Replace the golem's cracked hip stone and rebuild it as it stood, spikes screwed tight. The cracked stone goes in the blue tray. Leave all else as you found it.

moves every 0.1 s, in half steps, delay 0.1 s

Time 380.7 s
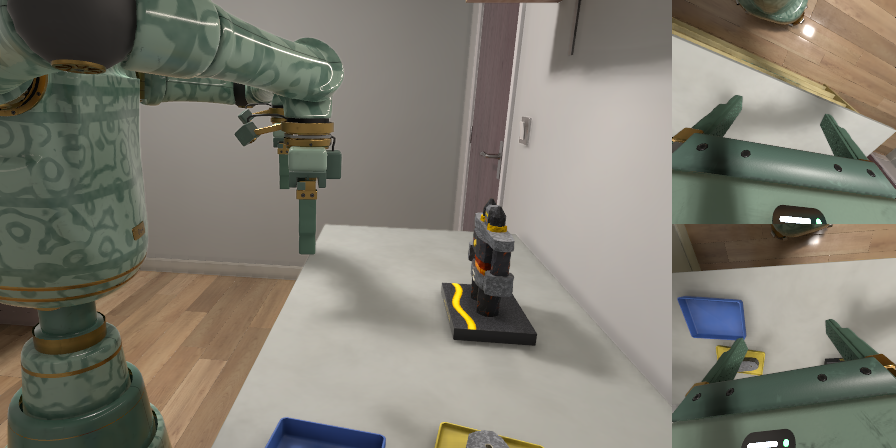C516 R490556406499600500493500600110e448491348 L472554506501600500493500600110e438504569

hold
R499496498500510500500 L493500508500498500500
R496492495500528500500 L486500518500494500500
R496486491500556500500 L472498536500488500500
R495480486500584500500 L458498554500482500500
R493476483500600500500 L459498555500482500500
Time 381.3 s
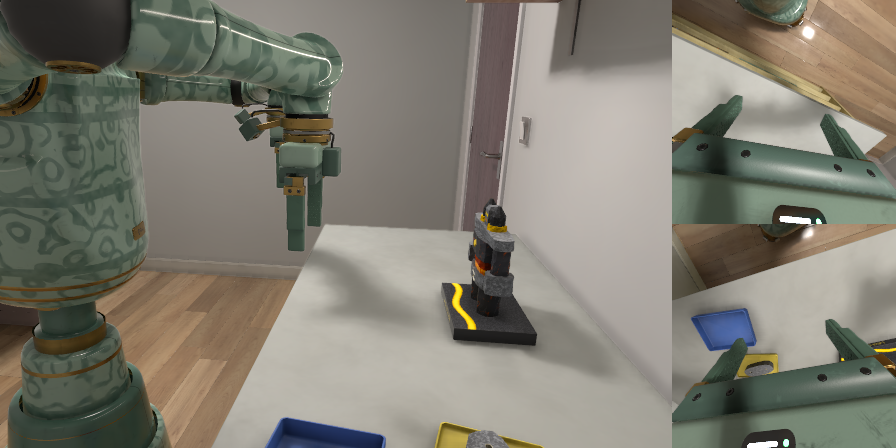C516 R489553404499600500531500595110e446491347 L467554513501600500485500599110e432503576

R491476482500606500500 L469500543500488500500
R493476480500608500500 L482500523500492500500
R493476480500608500500 L492500509
R494476482500608500500
R494476482500608500500
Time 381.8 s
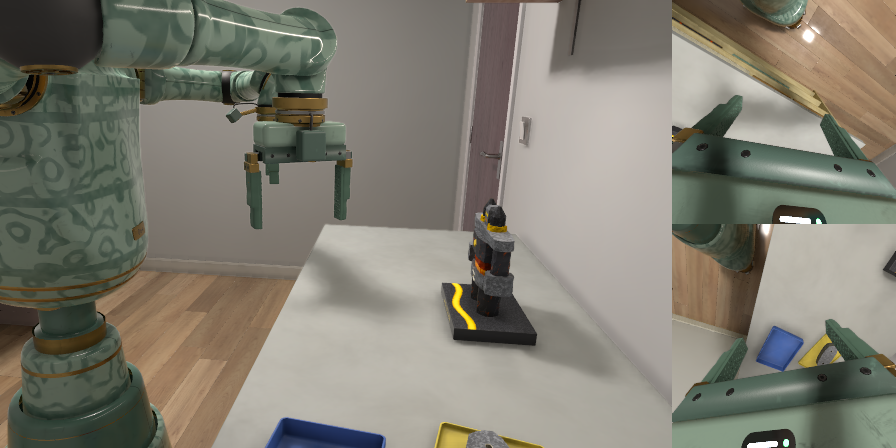C516 R487547399500600500596500528110e443492343 L463554519501600500478500598110e425503581

R493476483500608500500
R491476482499606498500
R494480485500590500500
R496484488500564500500
R498490494500538500500
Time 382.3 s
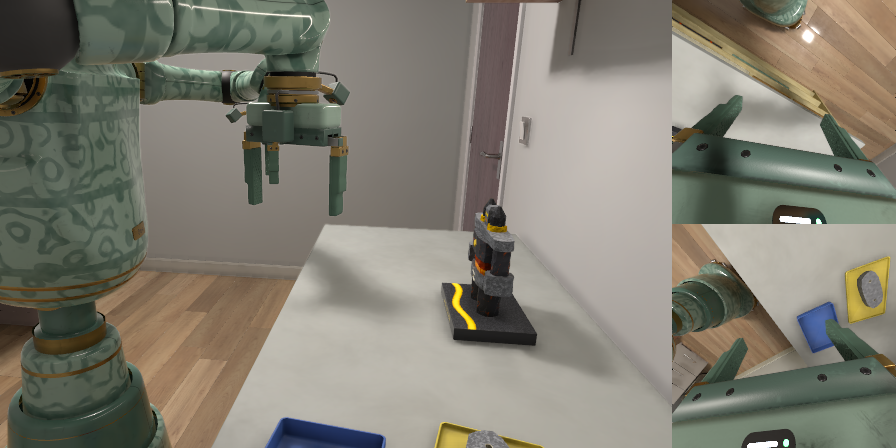C516 R486542395500600500585500447110e440493340 L463554519501600500478500598110e425503581

R499496498
hold
R497500500500500500500
hold
hold
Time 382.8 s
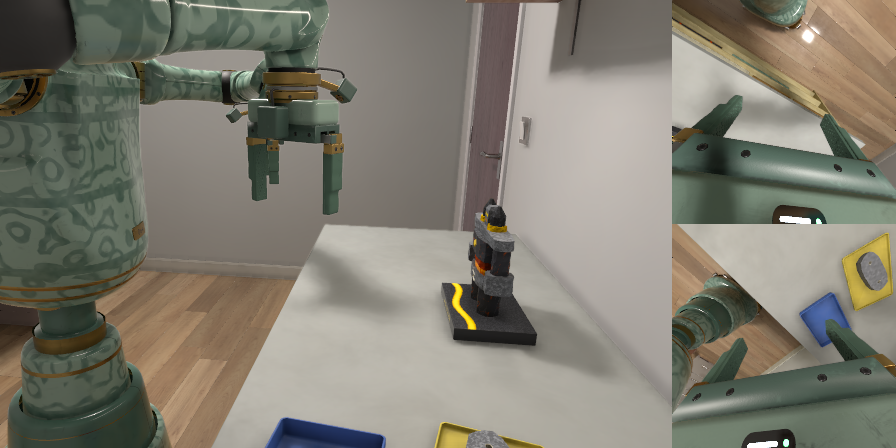C516 R486541395500600500581500441110e440493340 L463554519501600500478500598110e425503581

B501500504
B505501513
B510502527
B515503540
B519503552
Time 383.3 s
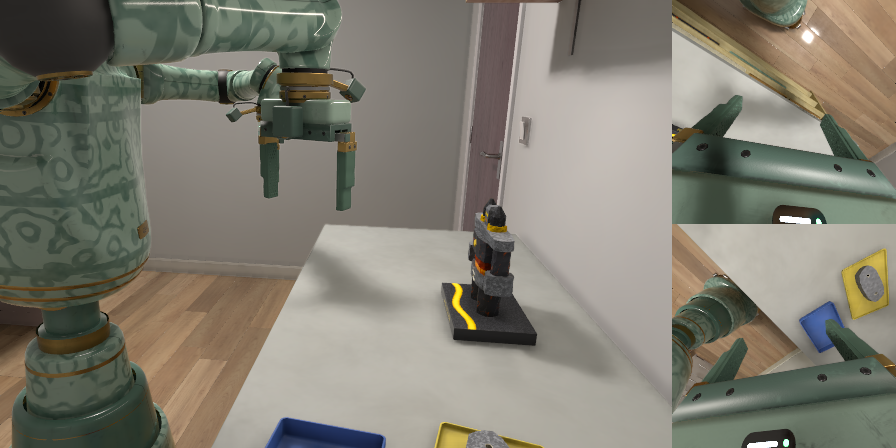C516 R493541404500600500585500447110e451493346 L461553526501600500471500596110e420503585

B522504561
B524505567
B526505571
B526505571
B525505569
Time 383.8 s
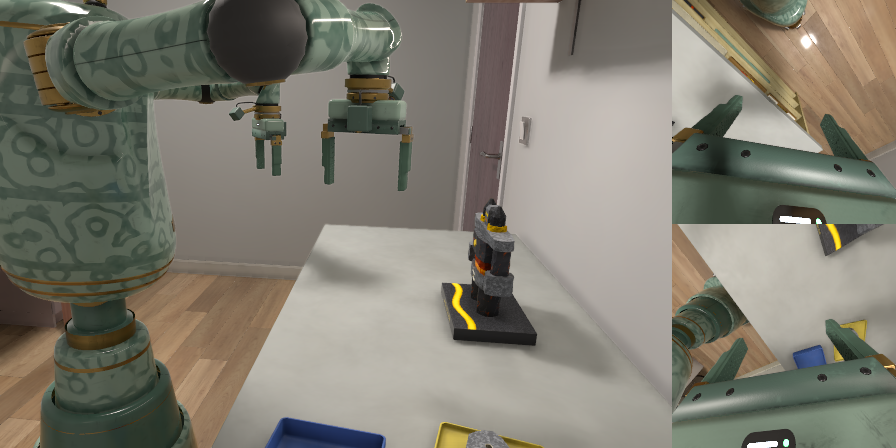C516 R515541440500600500595500469110e488493373 L455554550501600500449500586110e400503598

B523505564
B520504557
B517503547
B513502534
B508501520
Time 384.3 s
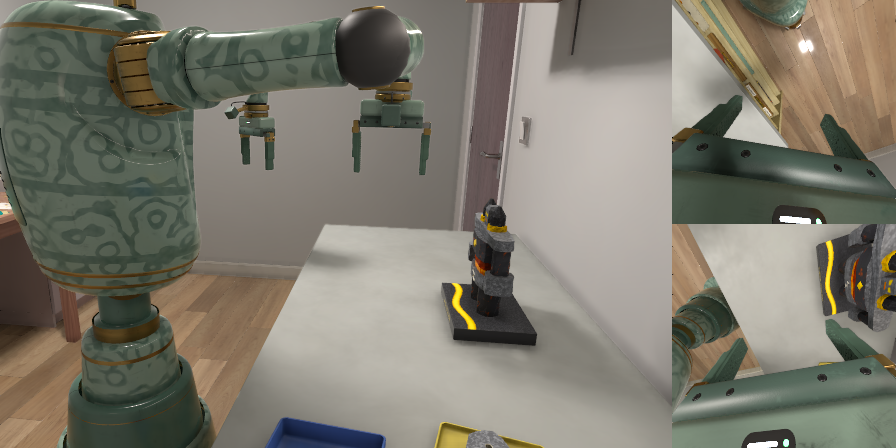C516 R525541471500600500599500488110e512493400 L445554568501600500434500575110e382503604

hold
R498498497
hold
hold
hold
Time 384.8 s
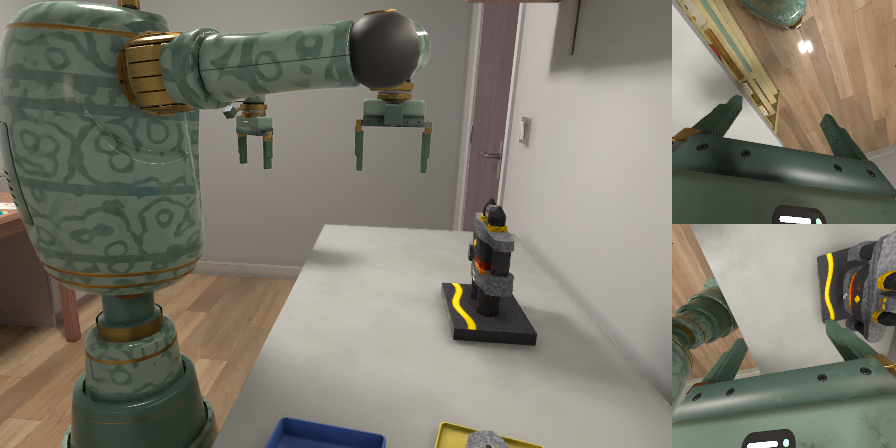C516 R526541472500600500599500489110e513493402 L444553568501600501433500574110e381503604

R500498500 L500500500
R499496498e500502500 L499506498e501496502
Re503508500 L499516498e501498502
Re503514500 L500524500e501506504
Re504516502 L501530502e504514505
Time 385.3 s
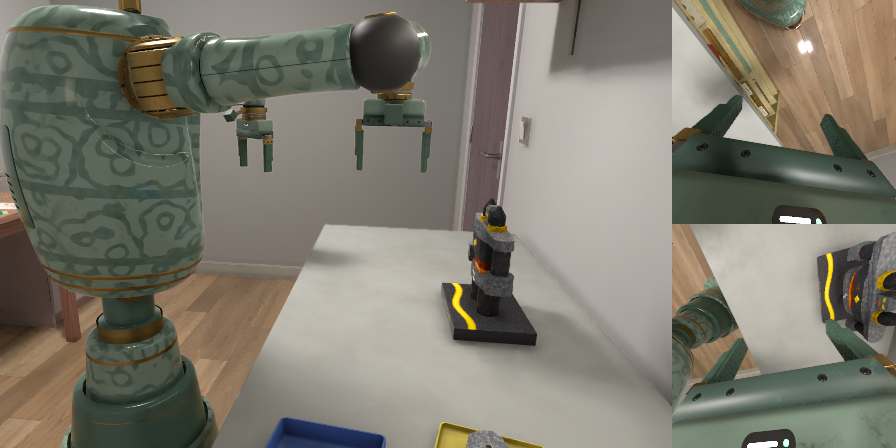C516 R526541473500600500599500489110e513494402 L444557568501600501433500574110e381503604

Re504520502 L498534501e504522505
Re504520502 L498534501e504524505
R499498498e505520504 L499534498e504524505
Re505520504 L499532498e504522505
R500500500e504514502 L500522500e504514505
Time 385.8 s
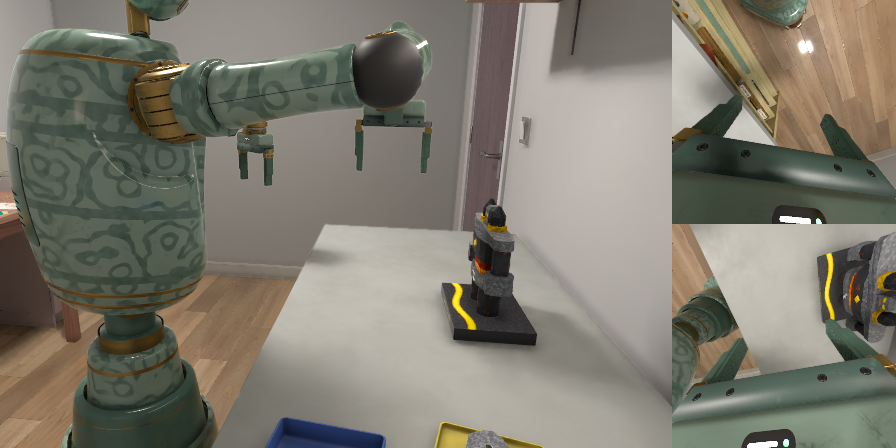C516 R526541472500600500599500489110e514499402 L444565568501600501433500574110e382508606

Re505510504 L497516500
hold
hold
L499500498
hold
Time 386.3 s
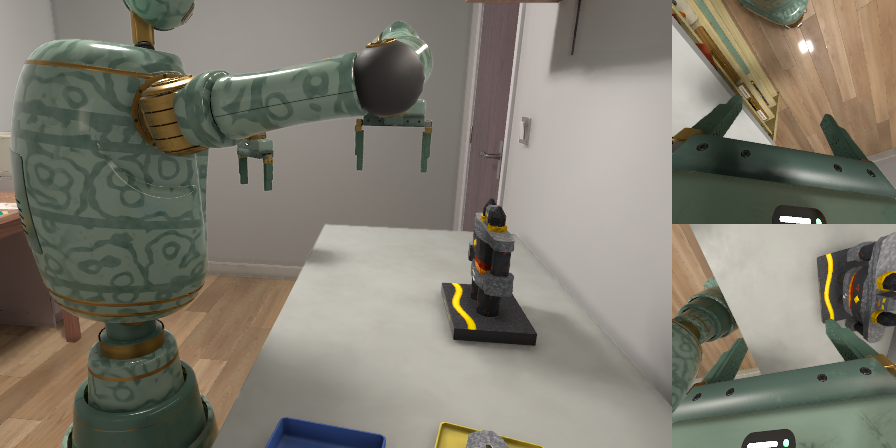C516 R526541472500600500599500489110e515501403 L444568568501600501433500574110e382510606

hold
R519502496500500500492
R541504492500500500474
R572508486
R597512483500500500481
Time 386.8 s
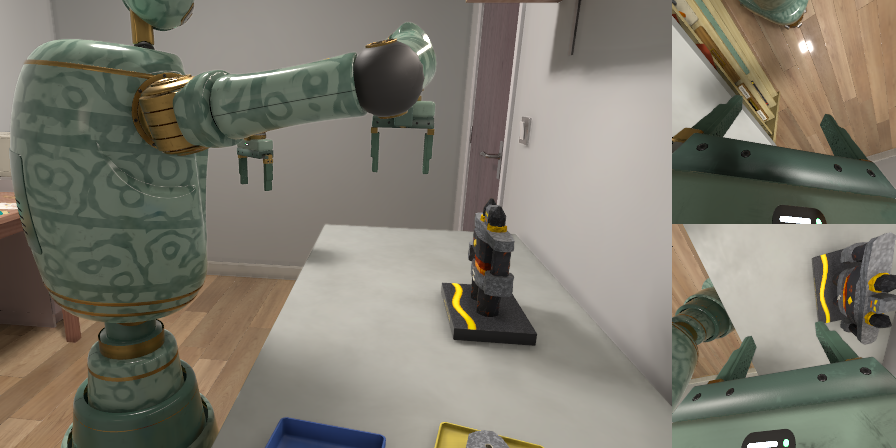C516 R534542471500600500599500489084e515501403 L444568568501600501433500574110e382510606

R610514481
R613514481499500498482
R613514481
R610512481500500497492
R587510483
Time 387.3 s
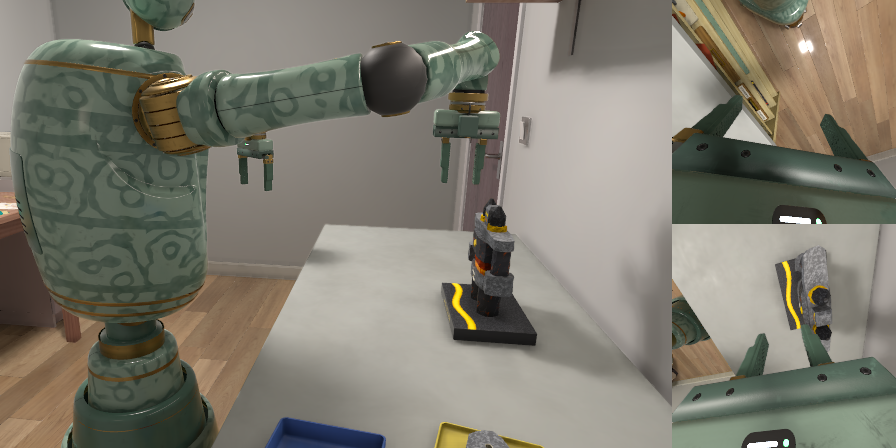C516 R563546466499600500599501489039e517501411 L444568568501600501433500574110e382510606

R559506489
R528502494499500498500
hold
hold
R500498500
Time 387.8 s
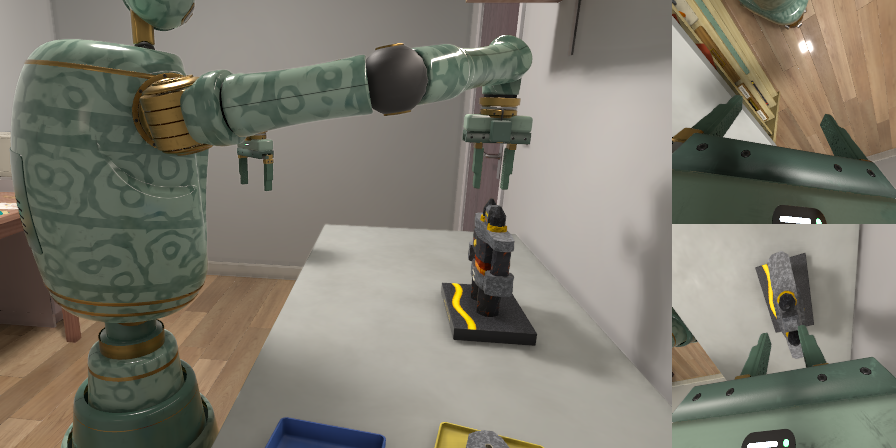C516 R571547464499600500599501489039e518501416 L444568568501600501433500574110e382510606

hold
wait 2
R510504497
R522508496502498499500
R518508497
hold
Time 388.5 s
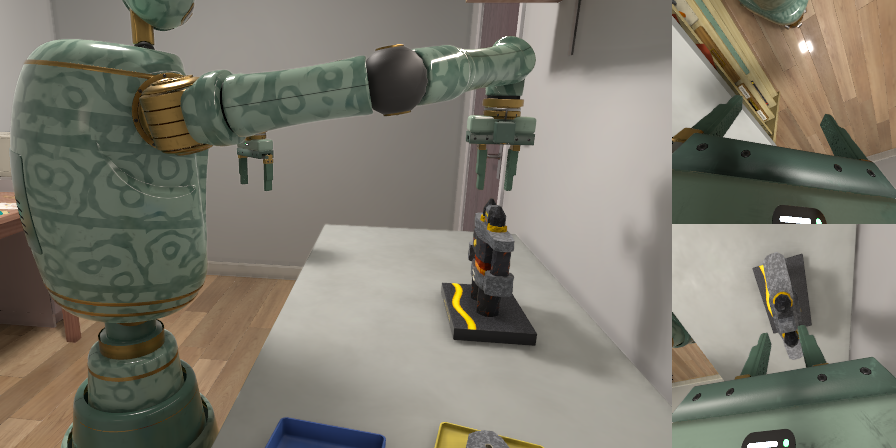C516 R574548464500600500599500490039e519501418 L444568568501600501433500574110e382510606

hold
hold
hold
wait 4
R499498498
hold
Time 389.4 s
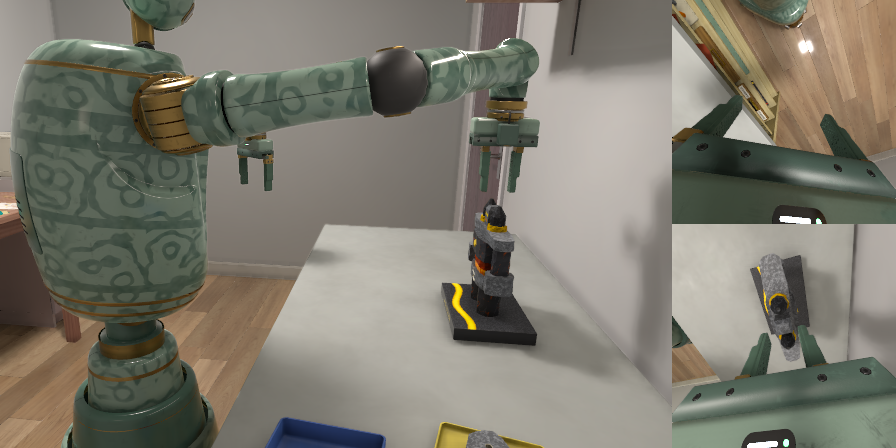C516 R574548463500600500599500490039e519501418 L444568568501600501433500574110e382510606

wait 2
R497514500
R497530500
R499550498
R499558498498500501500
R499546498
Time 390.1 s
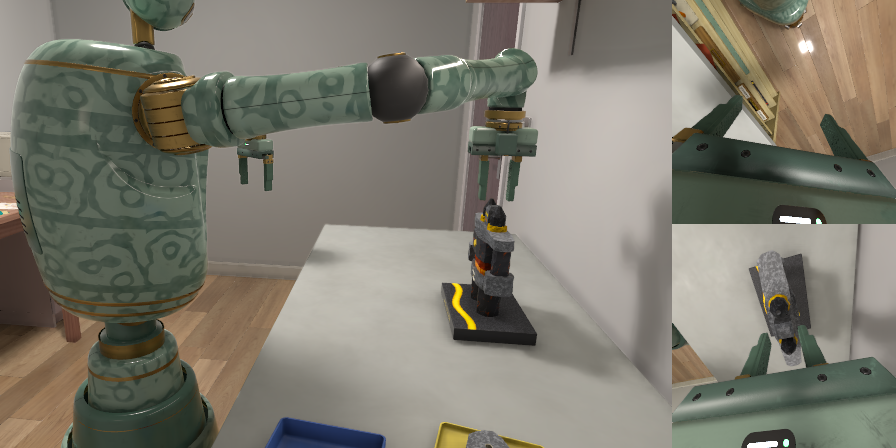C516 R574556463500600500599500490039e519506417 L444568568501600501433500574110e382510606

R500524500
R500508500
hold
hold
R497500500500500500483
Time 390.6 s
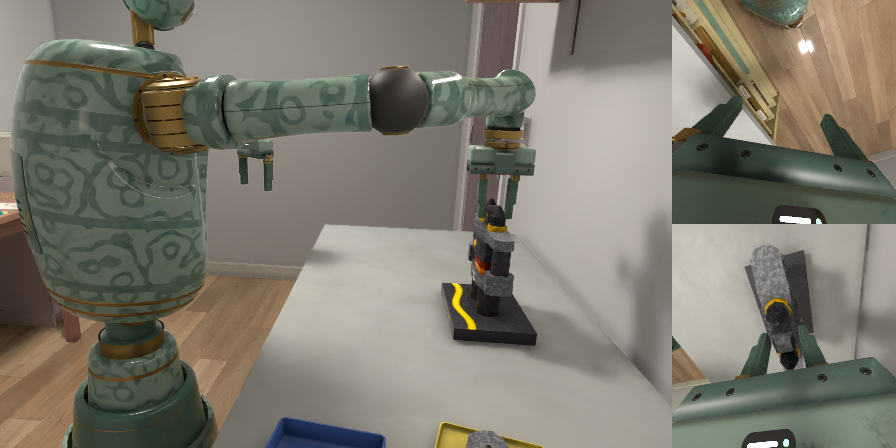C516 R574561463500600500599500490039e519508417 L444568568501600501433500574110e382510606

hold
R499498498
R500498500500500500493
hold
hold
R499498498500500500504
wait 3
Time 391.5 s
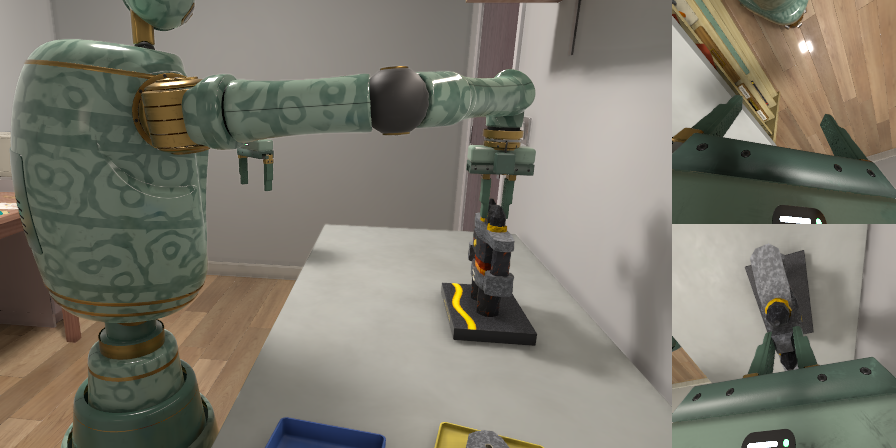C516 R574561463500600499599500490026e519508417 L444568568501600501433500574110e382510606

hold
R500468500
R500438500
R497434500
R494452499
R481464501
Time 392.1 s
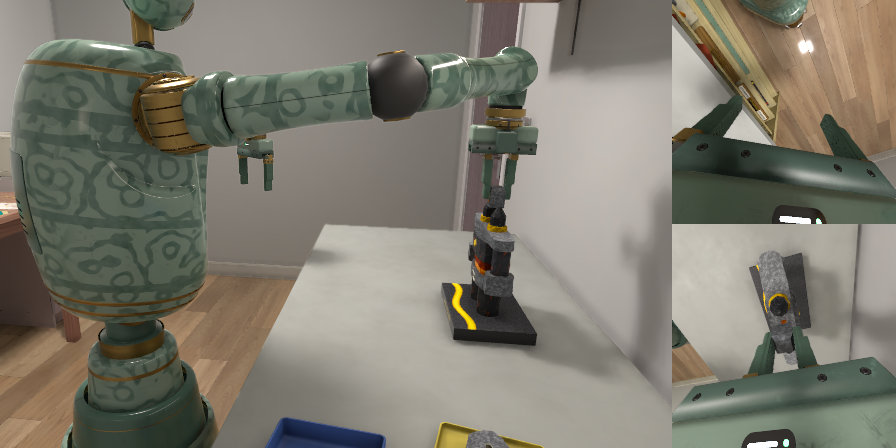C516 R574549463500600500599500490026e519502418 L444568568501600501433500574110e382510606

R461474504
R435500506
R420532507
R420560507
R430576507501500502500
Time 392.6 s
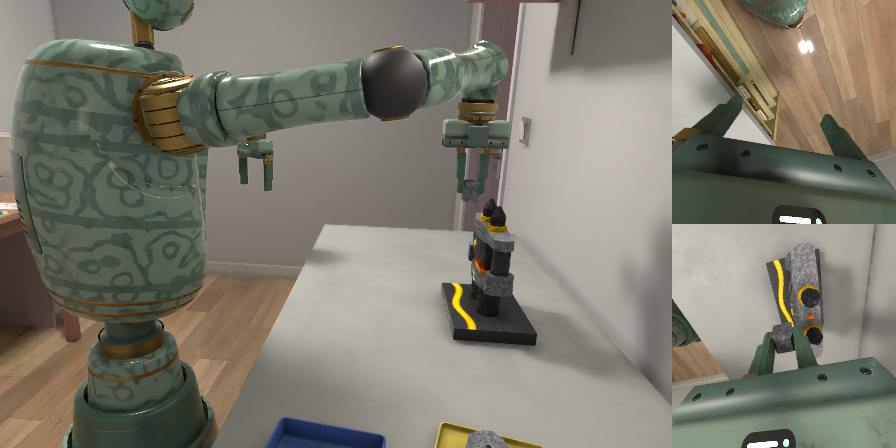C516 R560551465500600499599499490026e517502409 L444568568501600500433500574110e382510606

R440586507
R449592505
R458596504
R468600504
R480602503
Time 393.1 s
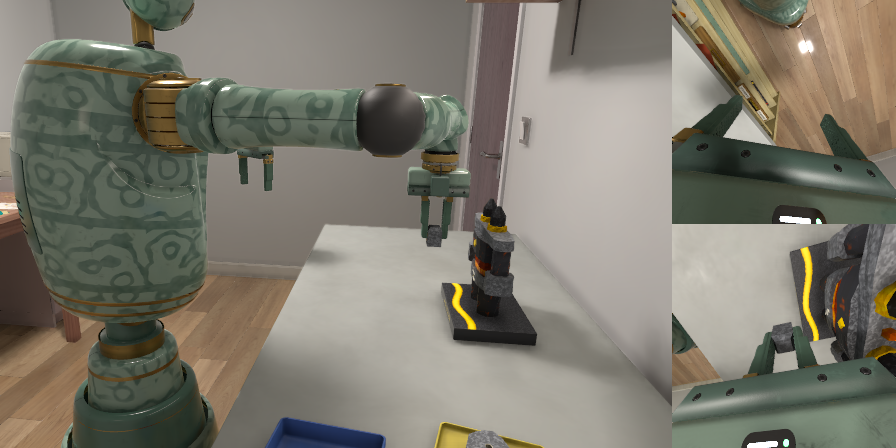C516 R546577467500600499599500490026e516516402 L444568568501600500433500574110e382510606

R488600501
R494596499
R497588500
R498574501
R500562500
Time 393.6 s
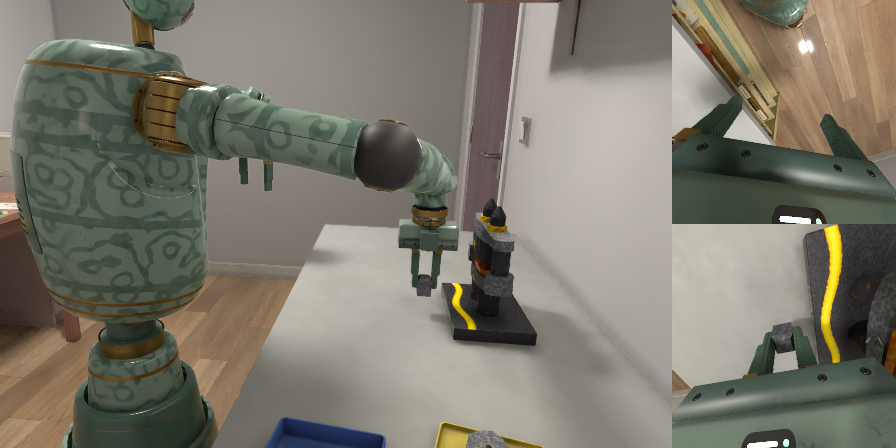C516 R544602467500600499599500490026e516527404 L444568568501600501433500574110e382510606

R500542500
R500522500
R500508500
hold
hold
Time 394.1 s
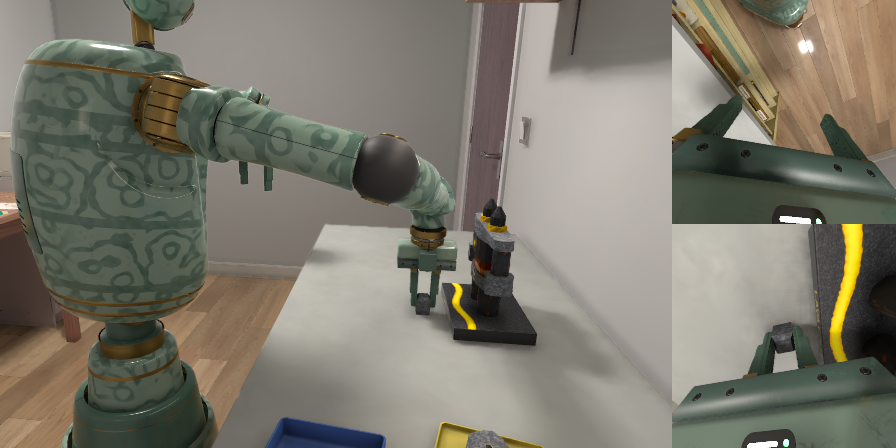C516 R544608467500600500599500490026e515530405 L444568568501600501433500574110e382510606

R499498498
hold
R499500498
R500502500
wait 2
R499500498500500500513
hold
R500500500
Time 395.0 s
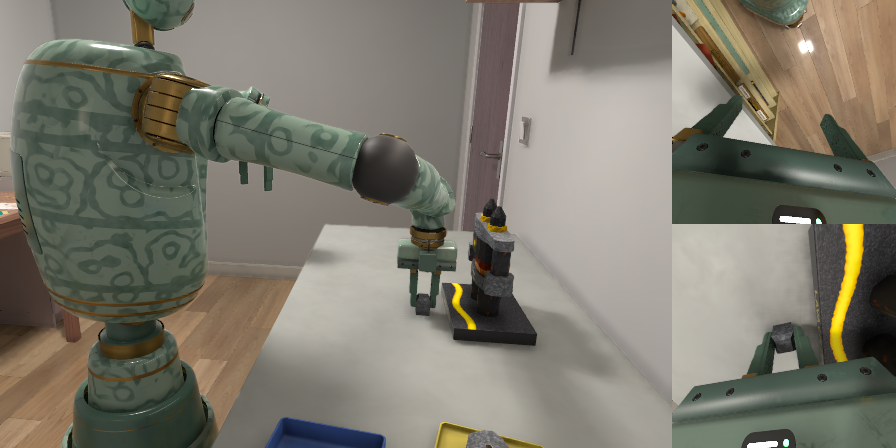C516 R544608467500600499599500490039e515530405 L444568568501600501433500574110e382510606

hold
R498498501
R497490500
R499478498
R502458499
R500440500
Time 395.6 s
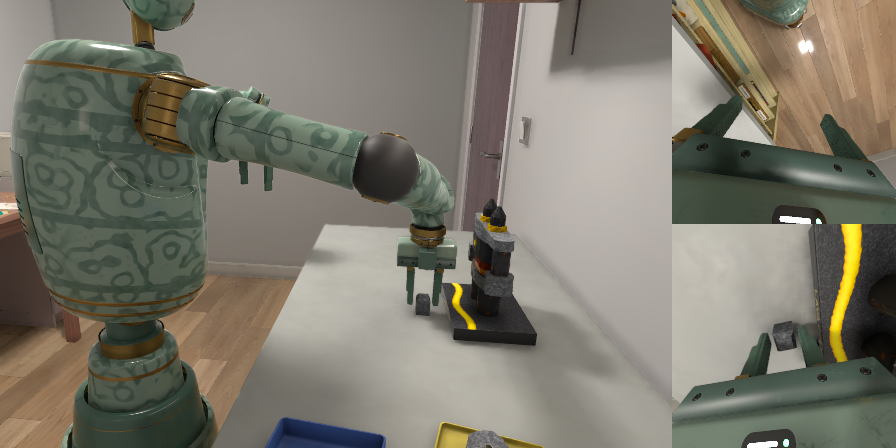C516 R544605467500600499599500490039e516528404 L444568568501600501433500574110e382510606

R498428501
R499420498500502500500
R503406498500512500500
R506392495500528500500
R514388492500556500500
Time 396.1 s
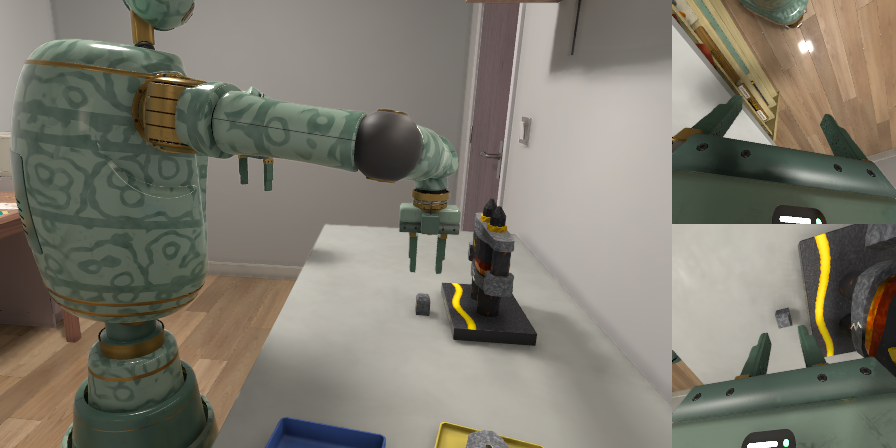C516 R545584467500600500599500484039e516518401 L444568568501600501433500574110e382510606

R523394491500582500500
R529410489501600502500
R530428487501610502500
R532444486500614500500
R532456486498614501500
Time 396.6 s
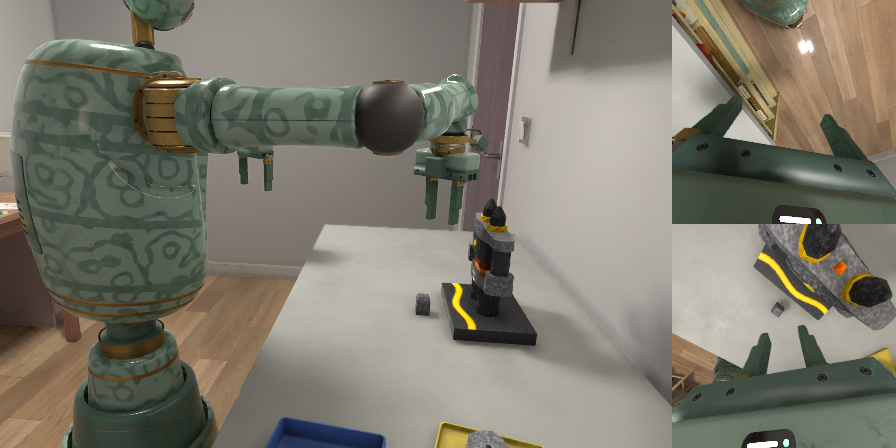C516 R552560464500600501555501416039e516512401 L444568568501600501433500574110e382510606

R532464486500614500500
R532468486500612500500
R530474487500614500500
R530478487500614500500
R532484486500614500500
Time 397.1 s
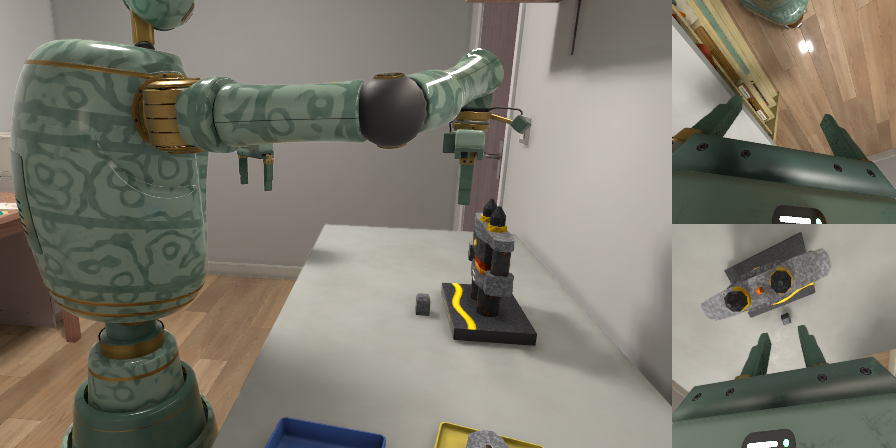C516 R560552460500600500456500410039e517510405 L444568568501600501433500574110e382510606

R532486486500614500500
R530488487500614500500
R530490487500614500500
R532494486500612500500e504496515
R529498486500608500500e502492513
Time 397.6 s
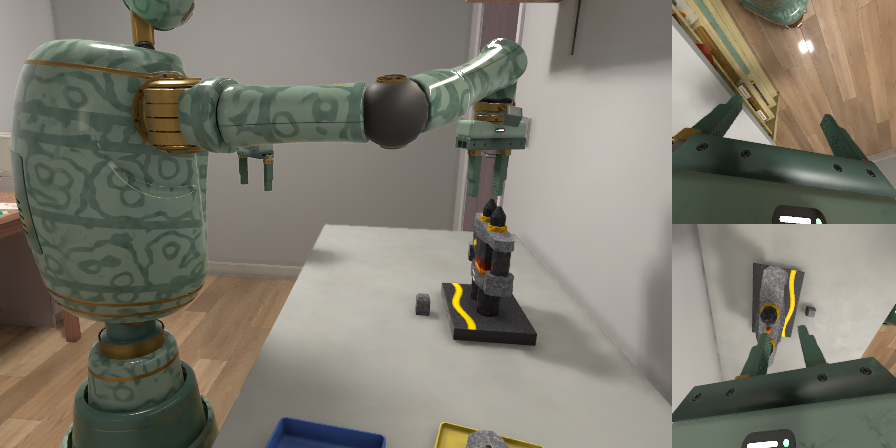C516 R568549457500600500402500482039e518511408 L444568568501600501433500574110e382510606

R523502488500586500500e502494509
R515504494499560498500
R508504497499530498500
hold
hold
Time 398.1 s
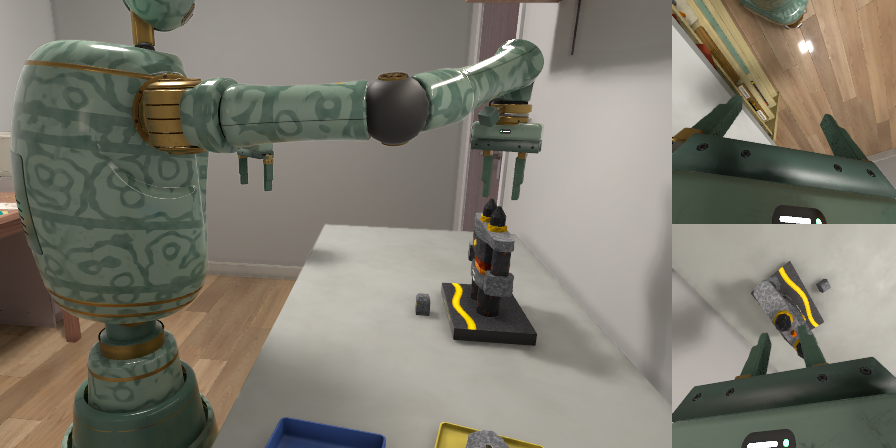C516 R573549455500600500412500548039e518510411 L444568568501600500433500574110e382510606

hold
R499500498500500500500
hold
hold
R498498501
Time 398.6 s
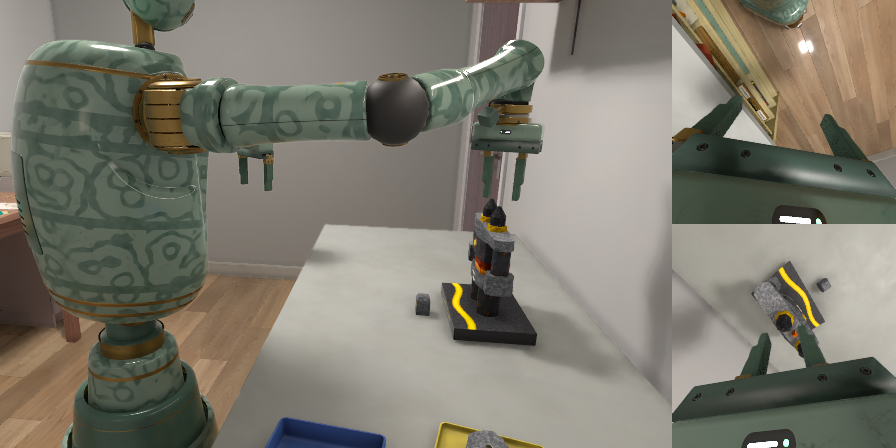C516 R573550455500600500412500548039e518510410 L444568568501600501433500574110e382510606

hold
hold
R499510498
R499522498
R499536498
R499544498
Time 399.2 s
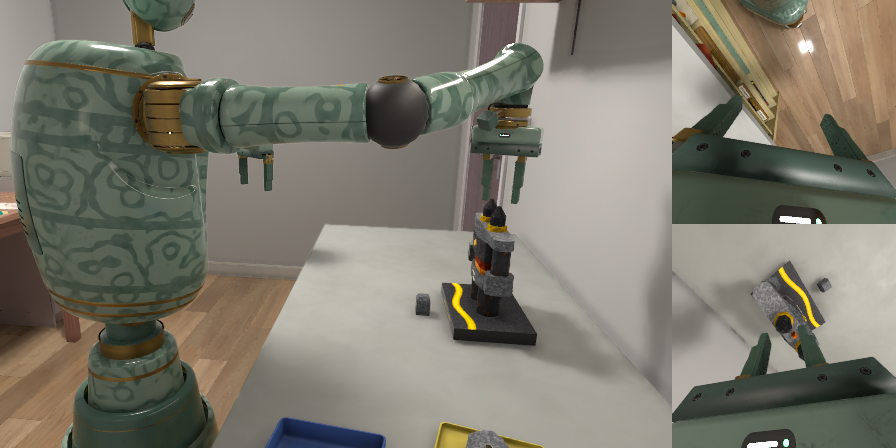C516 R573553455500600500412500548039e518513410 L444568568501600501433500574110e382510606

R499536498
R499522498
R499510498
hold
hold
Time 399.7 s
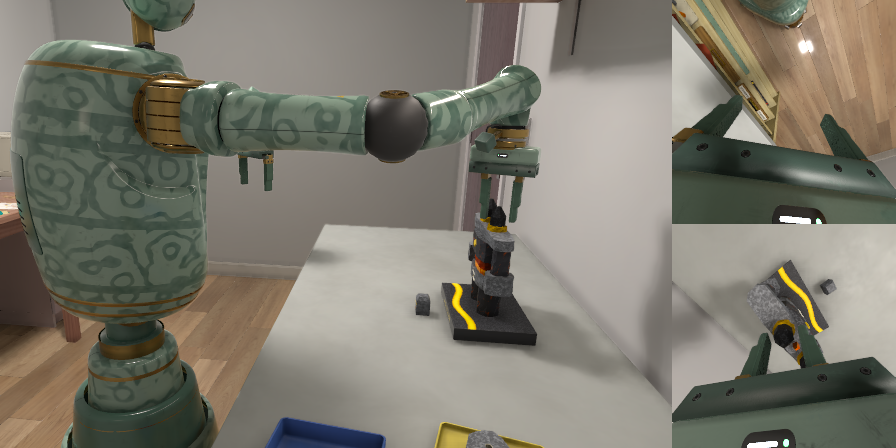C516 R573560454500600500412500548039e518516409 L444568568501600501433500574110e382510606

R499498498500500500481
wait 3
R498498501500500500492
hold
hold
R497500500500476500500
